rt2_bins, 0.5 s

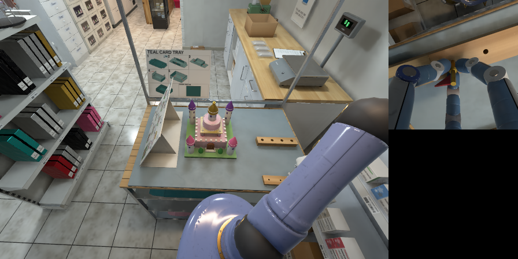R 328 -305 47, -12 13 -98, 75 67 0, 7, tips 0 -12 147, 10 6 147, -9 5 146. Base. Camera 17 153 757, 64 2 -77, 3 -100 0

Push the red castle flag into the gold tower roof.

0 130 130 153 128 128 128 255 128 129 127 127 127 128 130 127 127 128 128 128
